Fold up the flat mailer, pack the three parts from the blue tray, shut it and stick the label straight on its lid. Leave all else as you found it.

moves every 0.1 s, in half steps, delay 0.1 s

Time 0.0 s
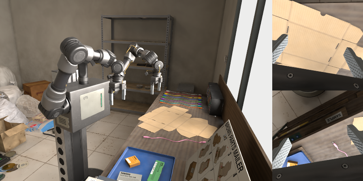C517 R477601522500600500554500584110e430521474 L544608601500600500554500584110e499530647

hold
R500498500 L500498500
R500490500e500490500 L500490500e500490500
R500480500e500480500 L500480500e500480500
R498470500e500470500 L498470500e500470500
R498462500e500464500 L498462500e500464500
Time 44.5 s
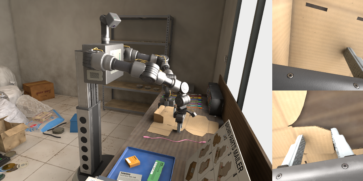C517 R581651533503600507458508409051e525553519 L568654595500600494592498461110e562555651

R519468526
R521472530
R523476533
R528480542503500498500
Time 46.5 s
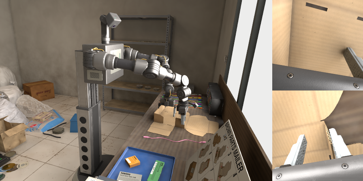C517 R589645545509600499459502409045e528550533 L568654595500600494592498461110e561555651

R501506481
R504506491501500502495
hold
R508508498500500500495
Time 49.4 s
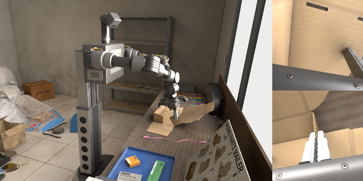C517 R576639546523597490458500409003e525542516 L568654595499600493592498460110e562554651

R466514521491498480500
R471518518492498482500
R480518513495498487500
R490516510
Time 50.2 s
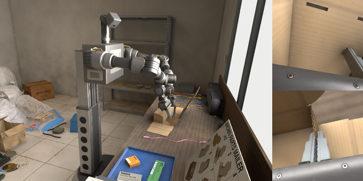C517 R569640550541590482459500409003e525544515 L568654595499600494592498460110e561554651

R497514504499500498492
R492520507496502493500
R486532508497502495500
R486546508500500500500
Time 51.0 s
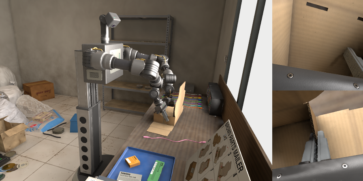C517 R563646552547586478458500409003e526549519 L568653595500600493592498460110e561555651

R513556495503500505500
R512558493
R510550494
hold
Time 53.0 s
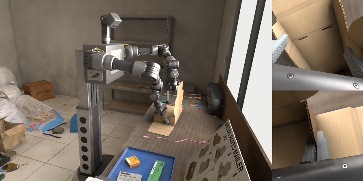C517 R565649552549584478459500409002e526552520 L583628613506599484548483414110e564532674

L548510545497552486500
L547512540498550485500
L548514537499550482500
L548516537499552482500
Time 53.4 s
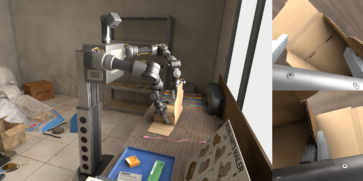C517 R565649552549584478459500409002e526552520 L592629622510597479512478403110e563531684

L548518537499552482500
L550518536498550483500
L554520527498546485500e496522523
L559520511499538487500e502526499
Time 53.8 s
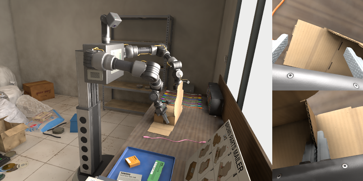C517 R565649552549584478459500409002e526552520 L602632630513596474473478406110e562532690

L567524481500522491500e510528460
L573526458e515530428
L554544454
L531558465
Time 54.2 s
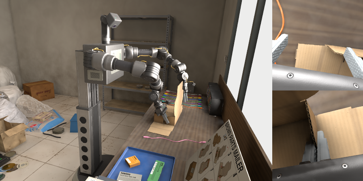C517 R565649552550584478459500409002e526552519 L615636626515595471459479411110e563538683

L496564484502498499500
L472552499502498495500
L450530509504498491500
L439510513506498485500
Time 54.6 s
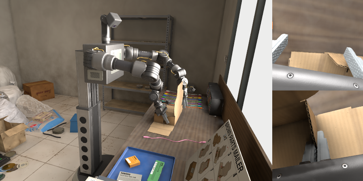C517 R565649552550584478459500409002e526552520 L612647624517595472459481411110e564546678

L433496498511498478500e493494545
L435492481512498473500
L446492461510500472500
L458496445505500472500
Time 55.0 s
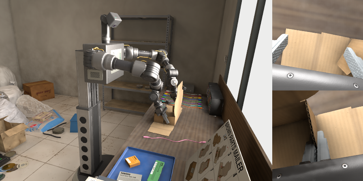C517 R565649552550584478460500408002e526552519 L598645623534592479459494409110e563545686

L476500431500500475500
L494502423495500478500
L511504430494500485500
L522504444494500489500e503510460
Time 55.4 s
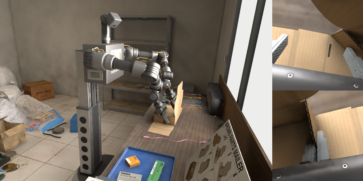C517 R565649552550584478460500408002e526552519 L593645609549584478459501409110e564548677

L519504469
L511502487
hold
R511522494496500489500
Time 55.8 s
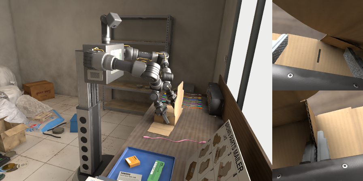C517 R565649552550584478459500409002e526552520 L595645604552582477458500409110e564549671

hold
hold
L491482509503498510500
L475458521508498518500
L459446541512500525500
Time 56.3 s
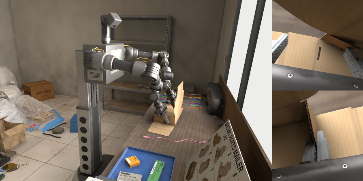C517 R565649552550584478459500409002e526552520 L593642605549584478459500409110e564548671

L449450560513500527500
L447468582511500524500e493448558
L448486595509500520500e490464572
L447496602508500518500
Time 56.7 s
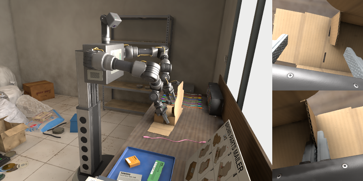C517 R565649552550584478459500409002e526552520 L582632618535592484458500409110e564536679

L449500602507500517500
L457518592508500514500
L470536574506500511500
L488560545504500507500
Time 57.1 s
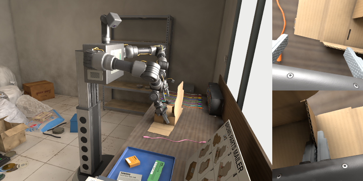C517 R565649552550584478459500409002e526552520 L572634638525596488458500409110e560534696

L510570515
L542552488
L561524466e514510463
L561506446e518496442
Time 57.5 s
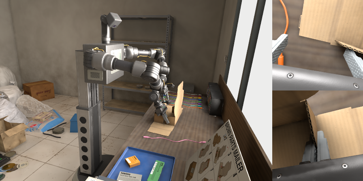C517 R565649552550584478459500409002e526552520 L576644640523597489458500409110e559542699

L546502431
L523502418500498500500
L498504419
L472504429
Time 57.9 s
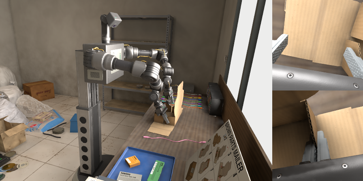C517 R565649552550584478459500409002e526552520 L582644626523597489458500409109e563542686

L455502440
L451502461
L458504478
L476504490
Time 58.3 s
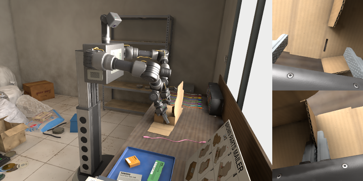C517 R565649552550584478459500409002e526552520 L573644616524597489459500409110e564544674

L495504498
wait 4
L503504501
hold
hold
L515480503500502500460
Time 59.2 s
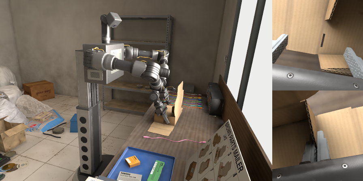C517 R565649552550584478459500409002e526552520 L571645615524597489459500409110e564544673

L532454508501502502460
Re500522512 L549438519502500504460e498444526
L558440534503500505460e495444537
L563462556506500511460e493460545
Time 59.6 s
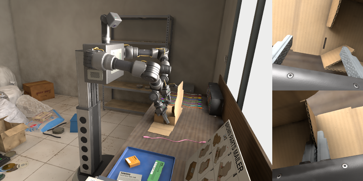C517 R565649552550584478459500409002e526552520 L576636617523597490459500409086e564538676

L566486573507500517460
L566504582509500520460
L564516583509500520460
L559536575510500518472
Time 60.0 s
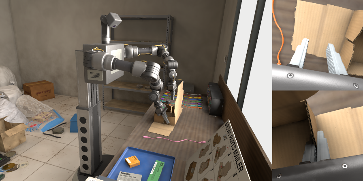C517 R565649552550584478459500409002e526552520 L588631632513599494459500409028e563532685

L552554565510500515500
L538564543509500511500
L525564525506500506500
L514558508504500503500
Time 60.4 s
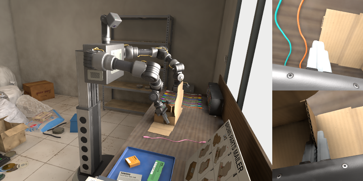C517 R565649552550584478459500409002e526552520 L598640645501600500459501409000e563539684

L507546501
L503528496
hold
hold
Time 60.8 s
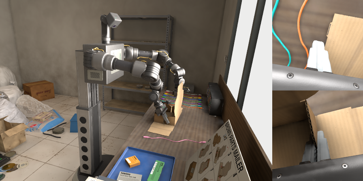C517 R565649552550584478459500409002e526552520 L599650647500600502458502409000e563545680

hold
hold
hold
L505502497
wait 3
R510520492493502488500 L497510499500498500500
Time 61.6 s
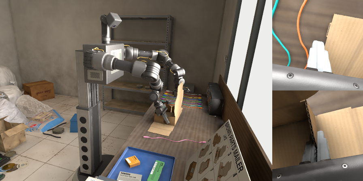C517 R565649552550584478459500409002e526552520 L600649646501600502459502409000e564545680

R511520491 L494518501
R511518491494502485500 L490522503498498501500
R513516491493502483500 L491520500498498501500
L495516496500498500500
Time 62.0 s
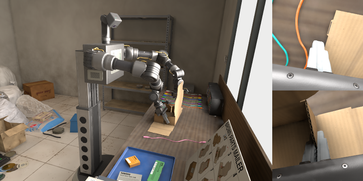C517 R565649552550584478459500409002e526552520 L598652647501600501460501408000e563547682

R513514491492502482500 L500512491
L501508490
R513516491 L500506491
L500504491
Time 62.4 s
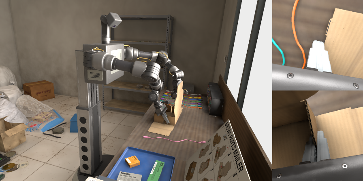C517 R565649552552583477459500409002e526552520 L597654646501600501460502408000e563548681

L499504489
L500502491
L500498491
L500490491
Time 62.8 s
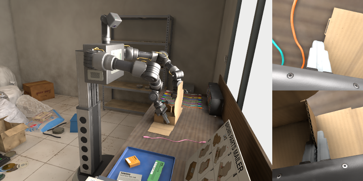C517 R565649552551583477459500409002e526552520 L596654646501600502461502408000e563548681

L499484489
L499480487
L498478485
L497474481e504474495
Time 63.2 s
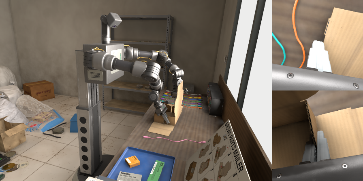C517 R565649552551583477459500409002e526552520 L596650645501600502461503408000e563546682

L495472478e501474497
L494470473
L491472471
L492476470
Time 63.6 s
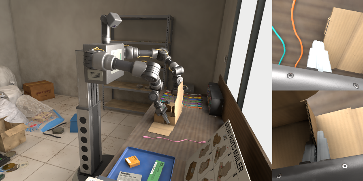C517 R565649552551583477459500409002e526552520 L595644643501600502461503408000e564541681

L493484474
L503494496493500504500
L512504521488500507500
L518522536489500506500
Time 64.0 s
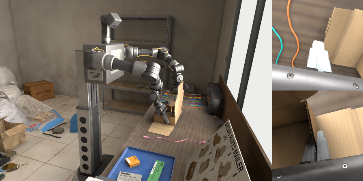C517 R565649552551583477459500409002e526552520 L595640641500600500460500408000e564538681

L519536535493500504500
L515546524
L510548510
L504544503
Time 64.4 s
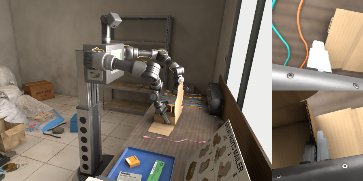C517 R565649552552583477459500409002e526552520 L597648647498600495460495408000e563543686

L503538501
L502524499
hold
hold
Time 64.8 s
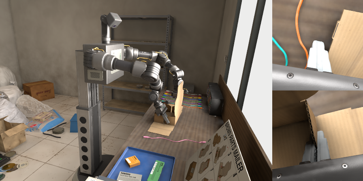C517 R565649552552583477459500409002e526552520 L597654647498600495460495408000e563548685

hold
R513516491 L500504488
R513516491493502483500 L497504481498500501500
R513514491492502482500 L497502481496500502500
R515514490 L499498487493500504500
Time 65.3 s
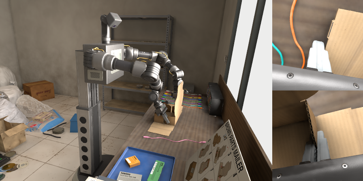C517 R565649552552582477459500409002e526552520 L596654645498600495460494408000e563548684

R515514490492502482500 L500492488483500507500
R516514491492502482500 L498486485476500511500
R518514490491502480500 L495478478471500514500
R518514490 L491472471469500515500
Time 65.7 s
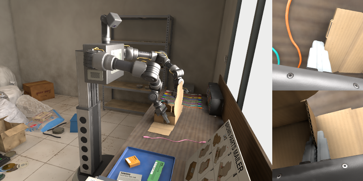C517 R565649552553581476459500409002e526552520 L596651644492598483461481410000e562548688

R517514489 L490472465470500512500
L490480462472500511500
L491488464476500511500
R516516491 L492486470480500509500
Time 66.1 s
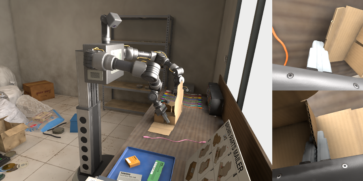C517 R565648552554581476459500409002e526552521 L593645638484592463464460416000e560549695

L491474471480500509500
L489460467478500510500
L488452461481500511500
L487456459486500508500
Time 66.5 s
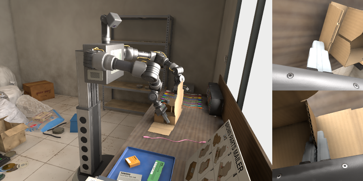C517 R566648552554581476459500409002e526552521 L591638632479584450467446423000e559550698

L492474470491500505500
L499492487497500502500
hold
hold
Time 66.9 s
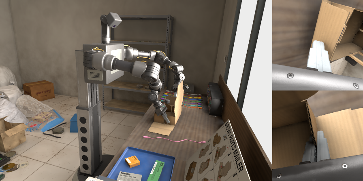C517 R566648552554581476459500409002e526552521 L589633627477581446468441426000e559548699

hold
L508506498500500500540
L510506497500500500540
L510506492499500498540
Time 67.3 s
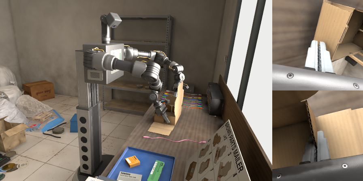C517 R566648552554581476459500409002e526552521 L589633628477581446468441426010e559548699

R514516492493500483500 L506504485498498496540
L501504477494494494540
L497504470490492494528e492508518
L496506463482490496500e491520521
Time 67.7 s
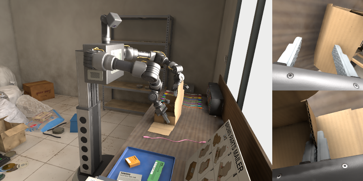C517 R566648552554581476458500409002e526552521 L589633624480579443468439427068e558549700

L495508457477490499500e485536522
L492512452477488499500
L493514449478488498500
L492518452484488495500
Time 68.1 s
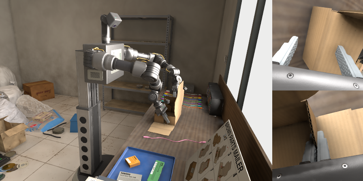C517 R566648552554581476458500409002e526552521 L586634616486569430472429435074e556555705

L496518459490488494500
L499514473495492496500
hold
hold
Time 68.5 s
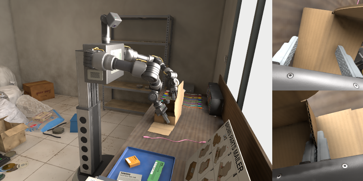C517 R566648552554581475458500409002e526552521 L585636609492564424474425439074e554562706

hold
L502510487501498497468
L502512478499496494500
L498510471504494491500
L499510478511492487500
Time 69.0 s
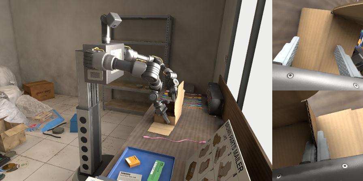C517 R566649552553581475458500409002e526552521 L584636607495564423473425440062e554563705

L499508487517492486500
L502508495523494483500
L501512493527496483500
L502516492531496481500
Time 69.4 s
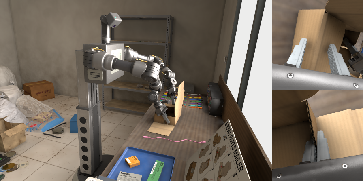C517 R566648552554581475458500409002e526552521 L584637604505571430469434431042e555562704

L502518495532496480500
L503524496534496479500
L500530496537498480500
L499532494538498481500e525482425
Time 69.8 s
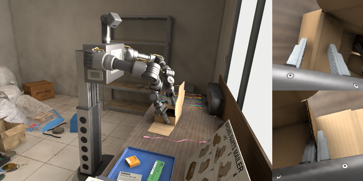C517 R566649552553581475458500409002e526553521 L584638604519582446463454419042e558558697

L501532497538498481500e523482417
L502534499538500481500
L503536501534502483500
L504534500529500486500
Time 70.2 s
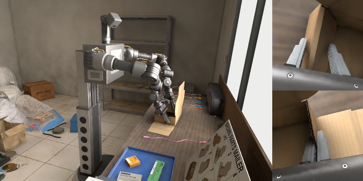C517 R566649552554581476458500409002e526553521 L583643603531589467460481410042e562554682

R512514493 L504532500522500490500
L503528501515500494500
L504518503508500498500
L505510502
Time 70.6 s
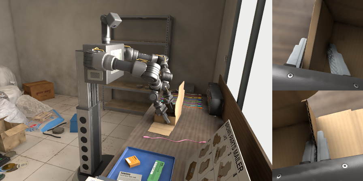C517 R566649552554581476459500409002e526553521 L583648602538590481459498409042e563556670

hold
L504504500
hold
L506504503501500502465
L511502508502500504500
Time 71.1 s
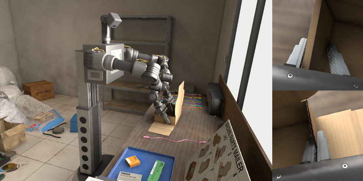C517 R566648552554580476459500409002e526552521 L583649603538591482459500409042e563556669

L514502513
L514500513
L511500512
L509500509
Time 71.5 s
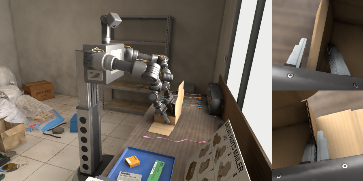C517 R566648552555580476459501409002e526552521 L584649605537591483459499409042e563556671

L507502505
hold
hold
hold
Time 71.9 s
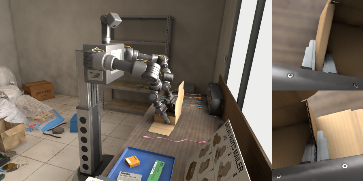C517 R566648552555580476459500409002e526552521 L585649606537591483459500409009e563556672

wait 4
L501500497
hold
hold
hold
L501510497
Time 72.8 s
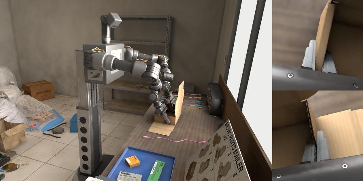C517 R566648552555580476459501409002e526552521 L585649606538591484459501409009e563556672

L501520497
L499526498
L499532498
hold
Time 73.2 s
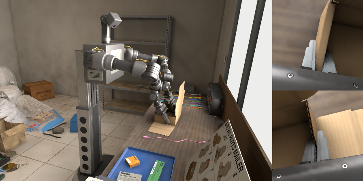C517 R566649552554581476459500409002e526552521 L585650606538591484460500408009e563556672

L497530499
R510514492
L498528496
hold
L498530496
L499538498498502496500
